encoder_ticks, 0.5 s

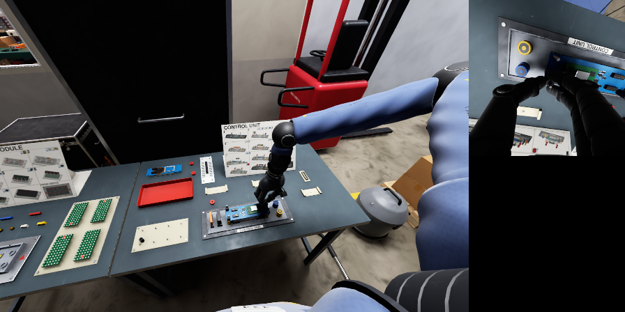R joints 100 51 -122 130 -64 -9 65, 542 -256 80, -1 7 -100, -16 98 7, 0, tips 0 -12 176, 15 9 178, -15 10 177. Torso joints 807. Base. Head -12 43. Camera 137 -24 778, 71 -14 -68, -20 -98 0
3188,2632,656,3525,1324,1946,2785,0,0,-12,176,15,9,178,-15,10,177,807,0,0,2048,1917,2537

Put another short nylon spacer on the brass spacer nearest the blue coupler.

3189,2632,656,3525,1324,1946,2785,11,0,-18,177,15,17,178,-15,16,178,807,0,0,2048,1915,2537
